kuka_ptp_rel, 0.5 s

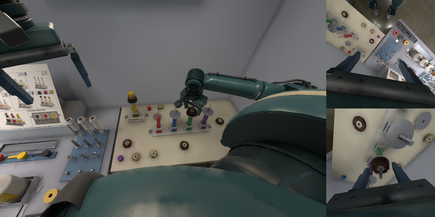R joints 29 71 -40 121 58 -97 115, 368 -380 175, 7 -23 -97, 96 29 0, 63. L joints 118 22 -91 94 -63 98 -107, 414 49 448, 0 0 -100, 0 100 0, 110. Torso joints 494. Base. Head -31 47. Camera 97 -41 621, 58 -35 -73, -52 -85 0

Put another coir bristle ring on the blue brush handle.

R: PTP_REL {A1 -2.24, A2 4.71, A3 0.95, A4 7.57, A5 4.61, A6 5.18, A7 -12.20}
